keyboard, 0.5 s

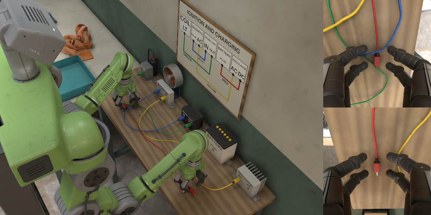R 111 1152 711, 0 100 0, 84 0 54, 34, tips 19 -25 146, 18 25 146, -18 25 146, -18 -25 147. L -159 1153 1134, 0 100 0, -91 0 -42, 34, tips 18 25 146, 18 -25 146, -18 -25 147, -18 25 147. Base. Camera 1189, 0 72 70, 100 0 0

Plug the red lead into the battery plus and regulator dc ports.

R> f1 w1 L> a1 f1
